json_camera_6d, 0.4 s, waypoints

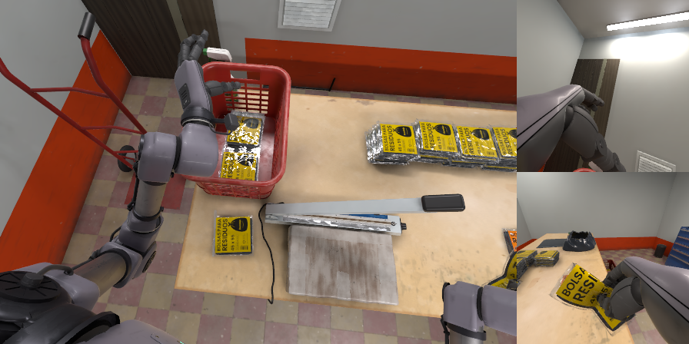R 611 265 560, 37 -10 93, 83 48 -28, 0, tips 13 50 119, 22 60 126, 5 60 126, -11 53 122, -30 54 109. L -85 -236 509, 42 -66 62, 60 72 36, 96, tips 15 12 123, 26 -105 124, 5 -106 125, -16 -106 122, -40 -102 103. Base. Camera 1680, 0 -36 -93
{"right": {"position": [0.611, 0.265, 0.560], "rotation": [0.415, -0.873, -0.258, 0.833, 0.478, -0.277], "gripper": 0.000, "thumb": [0.013, 0.050, 0.119], "index": [0.022, 0.060, 0.126], "middle": [0.005, 0.060, 0.126], "ring": [-0.011, 0.053, 0.122], "little": [-0.030, 0.054, 0.109]}, "left": {"position": [-0.085, -0.236, 0.509], "rotation": [0.685, -0.220, -0.695, 0.596, 0.717, 0.361], "gripper": 0.096, "thumb": [0.015, 0.012, 0.123], "index": [0.026, -0.105, 0.124], "middle": [0.005, -0.106, 0.125], "ring": [-0.016, -0.106, 0.122], "little": [-0.040, -0.102, 0.103]}, "base": [0.000, 0.000, 0.000]}

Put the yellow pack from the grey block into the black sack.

{"right": {"position": [0.612, 0.265, 0.560], "rotation": [0.415, -0.873, -0.257, 0.834, 0.478, -0.277], "gripper": 0.000, "thumb": [0.019, 0.068, 0.109], "index": [0.020, 0.040, 0.117], "middle": [0.005, 0.051, 0.121], "ring": [-0.011, 0.053, 0.122], "little": [-0.030, 0.055, 0.109]}, "left": {"position": [-0.085, -0.236, 0.509], "rotation": [0.685, -0.220, -0.695, 0.597, 0.717, 0.361], "gripper": 0.096, "thumb": [0.015, 0.012, 0.123], "index": [0.026, -0.105, 0.124], "middle": [0.005, -0.106, 0.125], "ring": [-0.016, -0.106, 0.122], "little": [-0.040, -0.102, 0.103]}, "base": [0.020, -0.090, 0.016]}
